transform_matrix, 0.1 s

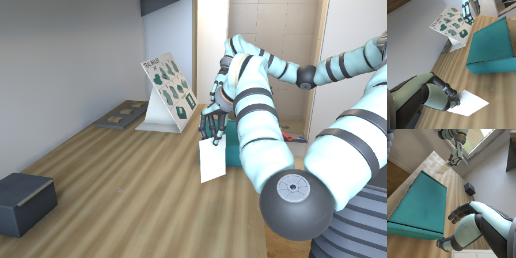R 561 -102 146, 6 0 -100, 9 100 0, 44, tips 13 11 105, 18 67 105, 4 68 105. L 415 233 139, 0 0 -100, -97 26 0, 0, tips 13 -34 105, 20 -41 105, 3 -45 105. Base. Camera 113 825 416, 49 -80 -35, -85 -52 0
right matrix: -0.994 0.091 0.065 0.561 0.091 0.996 -0.002 -0.102 -0.064 0.003 -0.998 0.146; gripper: 0.044; thumb: 0.013 0.011 0.105; index: 0.018 0.067 0.105; middle: 0.004 0.068 0.105
left matrix: -0.260 -0.966 0.004 0.415 -0.966 0.260 0.003 0.233 -0.004 -0.003 -1.000 0.139; gripper: 0.000; thumb: 0.013 -0.034 0.105; index: 0.020 -0.041 0.105; middle: 0.003 -0.045 0.105
base: 0.000 0.000 0.000

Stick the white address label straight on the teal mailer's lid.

right matrix: -0.994 0.091 0.064 0.562 0.091 0.996 -0.001 -0.103 -0.064 0.004 -0.998 0.146
left matrix: -0.259 -0.966 0.002 0.415 -0.966 0.259 0.004 0.233 -0.004 -0.001 -1.000 0.138; thumb: 0.016 -0.048 0.099; index: 0.016 -0.030 0.101; middle: 0.004 -0.040 0.102
base: -0.005 -0.053 0.098
